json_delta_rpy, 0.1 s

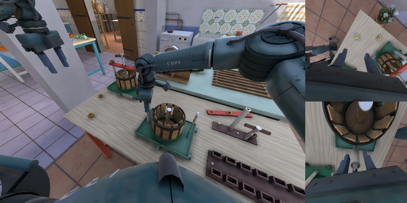R 455 76 153, 0 -1 -100, -100 0 0, 40. L 468 443 327, -2 1 -100, 100 0 -2, 53. Base. Head 7 43. Camera 112 10 509, 73 9 -68, 12 -99 0

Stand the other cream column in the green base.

{"right": {"position": {"x": 0.0, "y": -0.4, "z": 13.7}}}
